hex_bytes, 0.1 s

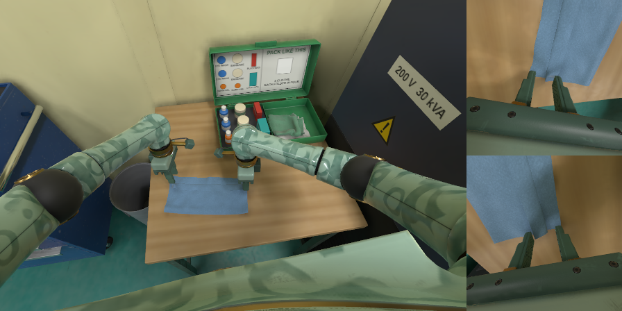R 44 658 332, 5 99 -10, 4 10 99, 37. L -209 647 349, 5 98 -18, -4 -18 -98, 29. Base. Head -11 56. Camera 687, 0 83 56, 100 0 0

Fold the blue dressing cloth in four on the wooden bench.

7F87F38037A2812804A367FE8077E681380C802BC8800800800800800
